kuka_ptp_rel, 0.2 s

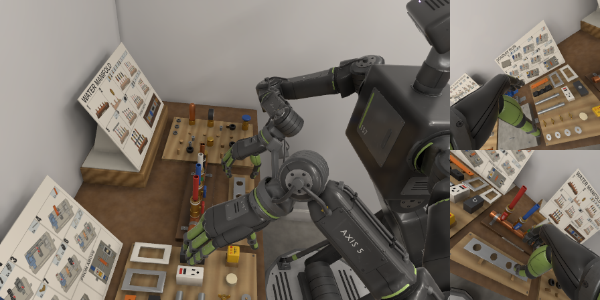R joints 60 27 -73 124 29 -107 86, 422 -61 946, 1 -1 -100, 99 -12 1, 55, tips 15 13 124, 21 82 125, 4 85 125, -12 83 122, -28 84 109. L joints 74 59 -50 107 64 -90 39, 519 300 1112, 0 0 -100, -100 0 0, 96, tips 15 12 123, 21 -106 124, 4 -106 125, -13 -107 122, -28 -104 102. Torso joints 450. Base. Camera 584 650 1635, -11 -76 -64, -99 8 8

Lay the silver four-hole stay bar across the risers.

R: PTP_REL {A1 -3.92, A2 -0.02, A3 -4.46, A4 -2.37, A5 -5.78, A6 4.35, A7 1.77}
R: GRIP(50.0)
R: SET_thumb({thumb_x 0.0, thumb_y 1.1, thumb_z 0.1})
R: SET_index({index_x 0.0, index_y -1.3, index_z -0.1})
R: SET_middle({middle_x -0.4, middle_y -1.4, middle_z 0.0})
